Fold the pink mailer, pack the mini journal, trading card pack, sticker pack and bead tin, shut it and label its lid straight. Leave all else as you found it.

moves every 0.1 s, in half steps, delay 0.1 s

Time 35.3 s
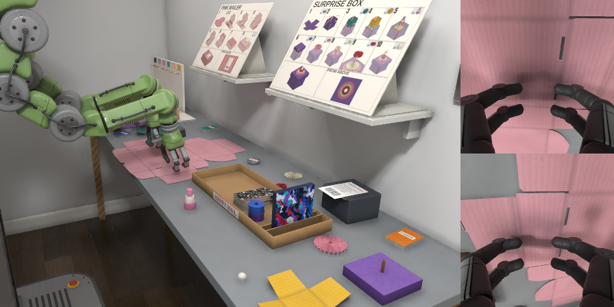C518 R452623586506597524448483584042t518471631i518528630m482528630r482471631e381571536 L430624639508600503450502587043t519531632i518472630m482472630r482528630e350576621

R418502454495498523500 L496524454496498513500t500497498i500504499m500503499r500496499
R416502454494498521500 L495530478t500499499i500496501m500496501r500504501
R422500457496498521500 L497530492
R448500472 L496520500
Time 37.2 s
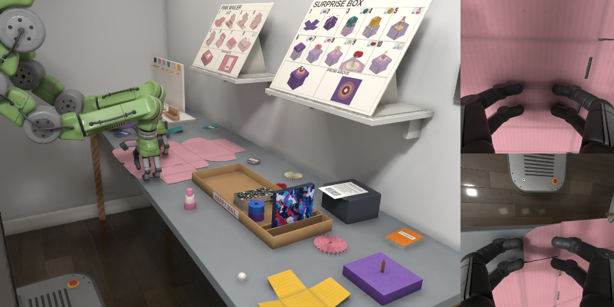C518 R430627573488597521451476584041t518471631i518528630m482528630r482471631e369571529 L429629631501600501449500586040t518528630i518472630m482472630r482529630e354575619

R494494521 Li500491505r500506504
R494474521r500501500
R493458523500500502500t500503499i500496499m500496499r500506498 Lm500490504
R490450529t500509497i500491497m500491497r500514495 Li500490506m500489505
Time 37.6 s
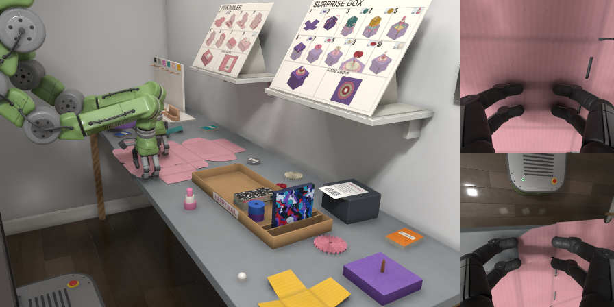C518 R429624575489597520451477584047t518465632i518528630m482528630r482466632e368571529 L430629631501600501449499586041t518529630i518472629m482473630r482530630e354575619

R485454540t500513496i500487495m500487495r500519493 Lt500502504i500489506
R478460551t500509498i500494498m500494498r500514496
R471474562t500503501i500502501m500502501r500507500e505488505 L496544500i500488506m500488505r500504504
R470490564t500501502r500502502
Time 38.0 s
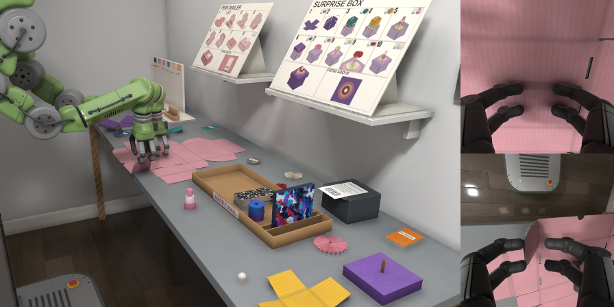C518 R425614582489597520451477584027t518476627i518518627m482518627r482477626e369568529 L430629631501600501449499586040t518529630i518472629m482472630r482530630e354575619

R471506562498498502500i500503501m500503501 Li500488506r500504505
R475524557494500499500t500498502i500502501m500502501r500499502
R478538549492500497500t500496503i500503501m500503501r500496503 Lm500489505
R481548543494500499500i500504502m500504502r500493504 Li500488507r500506505
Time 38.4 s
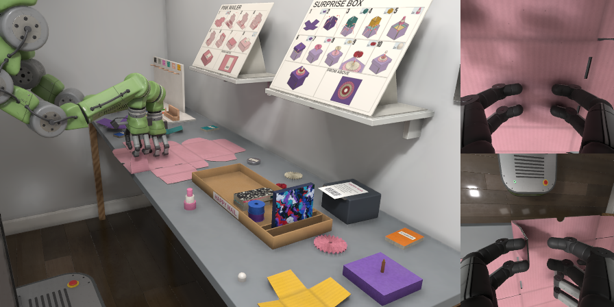C518 R418615594490598517451481585031t518475629i518522629m482522629r482479627e370568532 L429629631501600501449500586040t518528630i518471630m482471630r482528630e354574619

R485552538498500498500t500496502i500506502m500506502r500492503 Lt500504504
R488556534500500500500r500493502
R493548525r500494501 Lt500505504m500489505
R499526512r500496501
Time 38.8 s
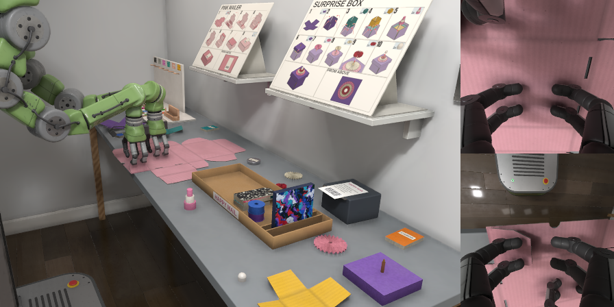C518 R414625601491599514450483585041t518471631i518528631m482528631r482471631e371572534 L429629631501600501449500586040t518528630i518471630m482471630r482529630e354574619

R509488495r500497501 Lr500506505
R519450475r500498502 Lm500490505
R533420460r500499501 Li500487507
R542418449r500501500 Lt500505504
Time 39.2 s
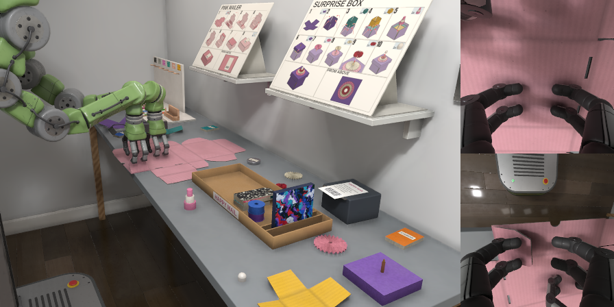C518 R415619598491598515450483585042t518470631i518529631m482529631r482468632e371571533 L430629631501600501449500586040t518528630i518471630m482470630r482529630e354574619

R561438456r500503499 Lr500506504
R590470479500500502500 Lt500506504
R613496500502500504500 Li500486507m500490505
R618510510502500504500 Lr500506504
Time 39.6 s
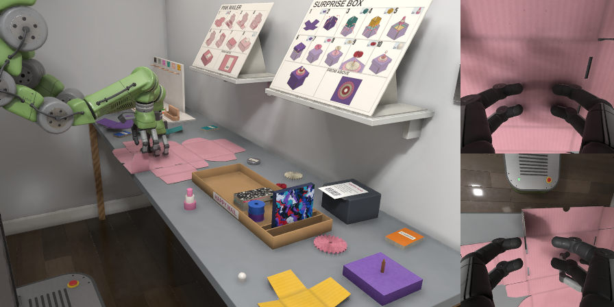C518 R429609591491598516450481585042t518470631i518529631m482529631r482470631e375565535 L430629631501600501449500586040t518528631i518472630m482471631r482529631e354574619

R614518512502500502500r500501500e579484537 Le492512499
R613528514504500501500
R611536519 Li500485507
R610540523504500500500
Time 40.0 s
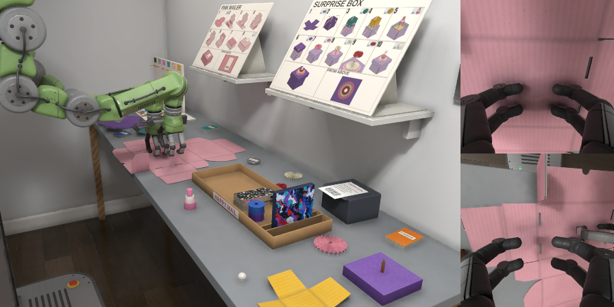C518 R451612593488597519451478584042t518470631i518529631m482529631r482471631e392562543 L430629631501600501450500586041t518529631i518472630m482471631r482529631e354574619

R606548525
R600556526502502500500 Lt500506504i500484507
R577558523 Lm500490505
R540554513
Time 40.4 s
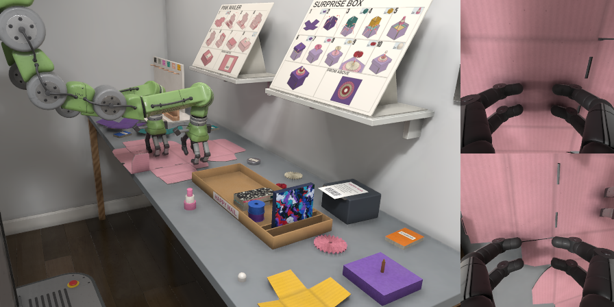C518 R471622598486597520451476584042t518470631i518529631m482529631r482471631e410559550 L430629631501600501450500586041t518529631i518472630m482471631r482529631e354574619

R510542513
R494524519 Li500483507
R493498523
R494476519t500502500 Lt500507504
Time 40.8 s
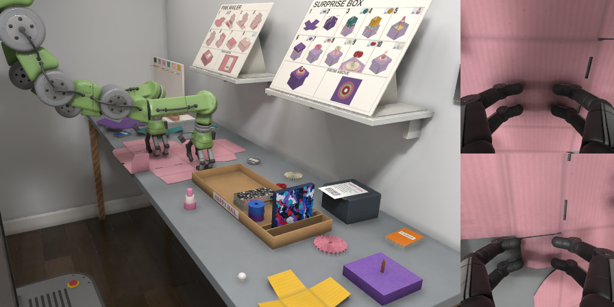C518 R473628600488597520451477584044t518468631i518529631m482529631r482469631e414559553 L430629631501600501450500586041t518529631i518472630m482471631r482530631e354574619

R493460523r500503499 Lm500490505
R488454530t500506498r500505498 Li500482507
R483458540t500507498r500506498
R476466551t500509498r500507498 Lr500504504
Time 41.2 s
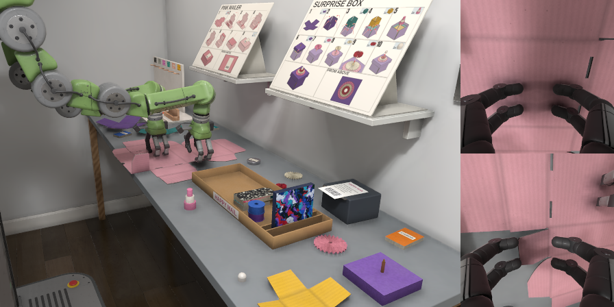C518 R472618603489597520451477584046t518466631i518529631m482529631r482467631e413558553 L430629631501600501449500586041t519530631i518472630m482471631r482530631e354574619

R471478560t500509499 Li500481507
R468494564r500505500 Lt500505504
R470512564498498502500 Lr500504504
R471528560494498499500t500500502r500498503 Lr500504504
